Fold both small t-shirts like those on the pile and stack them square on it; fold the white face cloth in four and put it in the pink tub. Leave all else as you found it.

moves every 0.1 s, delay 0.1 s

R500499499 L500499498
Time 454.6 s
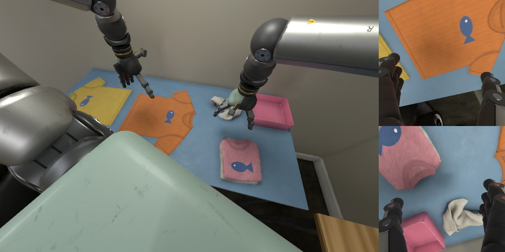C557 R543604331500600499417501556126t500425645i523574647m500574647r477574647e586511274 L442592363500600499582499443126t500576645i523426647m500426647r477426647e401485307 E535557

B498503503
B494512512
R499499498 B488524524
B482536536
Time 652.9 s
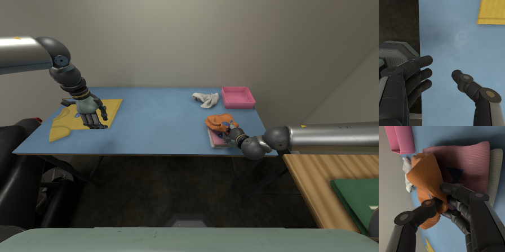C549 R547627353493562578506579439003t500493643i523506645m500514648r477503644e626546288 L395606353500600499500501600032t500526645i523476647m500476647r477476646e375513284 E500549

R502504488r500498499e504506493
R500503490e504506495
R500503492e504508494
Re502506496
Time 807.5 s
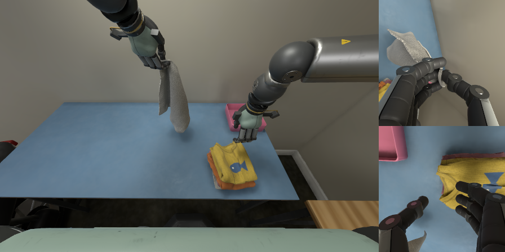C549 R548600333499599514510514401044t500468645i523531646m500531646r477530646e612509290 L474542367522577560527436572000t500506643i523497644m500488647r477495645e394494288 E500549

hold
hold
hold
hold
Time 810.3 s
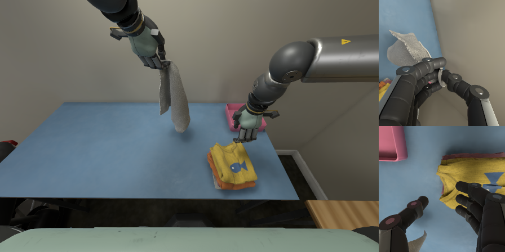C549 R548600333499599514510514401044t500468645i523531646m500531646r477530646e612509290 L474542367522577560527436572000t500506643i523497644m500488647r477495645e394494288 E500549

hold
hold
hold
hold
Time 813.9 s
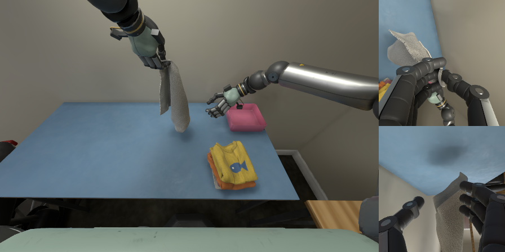C549 R522600373421562501500501400058t500461645i523537646m500537646r477537646e613538301 L474542366522577560527436572000t500506643i523497644m500488647r477495645e394494287 E500549

R499500501499500504500
hold
hold
hold
hold
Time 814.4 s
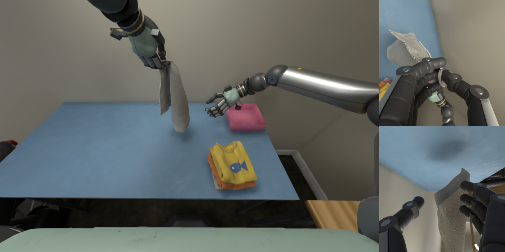C549 R522600374418558500500500400059t500461645i523538646m500538646r477537646e613541301 L474542366522577560527436572000t500506643i523497644m500488647r477495645e394494287 E500549

hold
R501499499
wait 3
R498499497500502500500 L499499499500497500500
R496499495500504500500i500500501m500499500 L498499499500494500500
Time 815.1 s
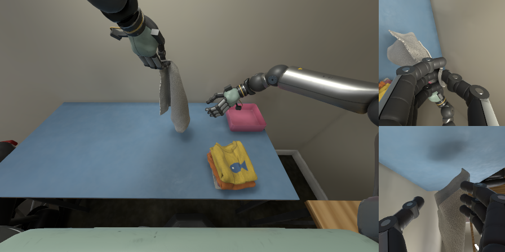C549 R522600374418558500500500400059t500461645i523538646m500538646r477537646e613541301 L474542366522577560527436572000t500506643i523497644m500488647r477495645e394494287 E500549

R496499493500505500500 L499499498500492500500
R496498492500505500500i500499500 L498499499500492500500e510492499
R495497491501505500500 L498499500500492499500e510490497
R493497489501504500500t500501500 L497499500500492499500
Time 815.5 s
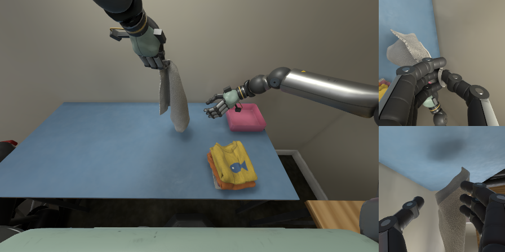C549 R521600372419558506493499400059t500461645i523538647m500537646r477537646e616542298 L474542367515577562519436575000t500506643i523497644m500488647r477495645e397491287 E500549

R492498489500504500500r500499500 L496500499500493500500e511491498
R492498489500505500500 L496500500500493500500e511490496
R492497488500505500500 L497499500500492500500e512490497
R492497487500504501500r500500501 L496499499500492500500
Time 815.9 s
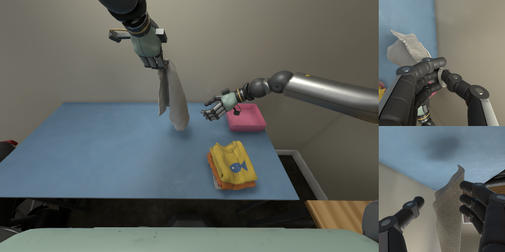C549 R518599368419558512486500401058t500461645i523537646m500537646r477537646e620543295 L472542367509577563510436576000t500506643i523497644m500488647r477495645e402487285 E500549

R491497487500504501500i500499500 L496499500500492500500e511492498
R490498487500505500500 L495500501500493500500e512491496
R489497487500505500500r500499500 L495500500500493500500e512492497
R490498487500504500500t500501500m500499500 L495500500500492500500e512494498
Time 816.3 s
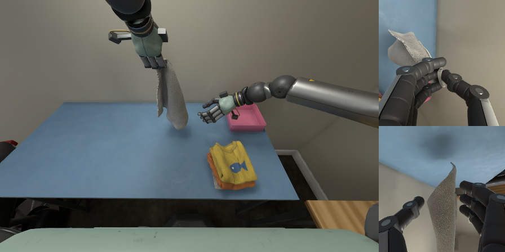C549 R514599363420557517479500402058t500461645i523537646m500537646r477537647e622544292 L470542368501577563501437577000t500506643i523497644m500488647r477495645e406483284 E500549

R490498488500504500500t500504499i500498500r500498499 L495500500500492500500e511496500
R490498489500505500500t500501500i500499500r500499499 L495500500500492500500e510497502
R489498489500505500500 L495500501500492500500e511496501
R489498489500504500500m500499500 L494500501500493500500e511495500
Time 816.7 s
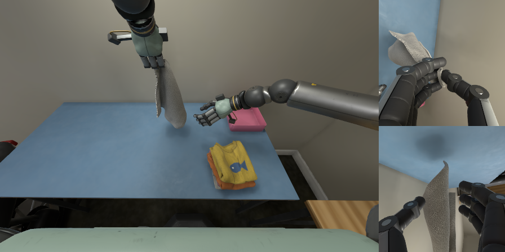C549 R510598358421557523472500404056t500463645i523536646m500537646r477536646e623545291 L468543368494577563492437577000t500506643i523497644m500488647r477495645e411480283 E500549

R490498490500504500500 L494499500500493500500e510497501
R490498492501505500500 L495499500501492500500e510498502
R489499493500505500500 L494500501500492500500e511498502
R489500494500504500500t500501500m500499500r500499500 L494500501500493500500e512497500
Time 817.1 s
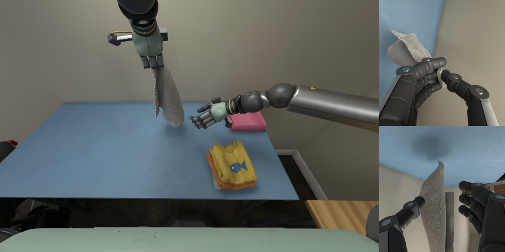C549 R505598354423557529465500406056t500462645i523536646m500536646r477536646e623545291 L466543369486577562483437575000t500506643i523497644m500488647r477495645e415479283 E500549

R488500493500503500500 L494500501500492499500e511497501
R488500493500504500500 L494500501500492499500e511499503
R487500494500504500500 L494500501500493500500e512499502
R486501494500504500500 L494500500500493500500t500490495e513498501
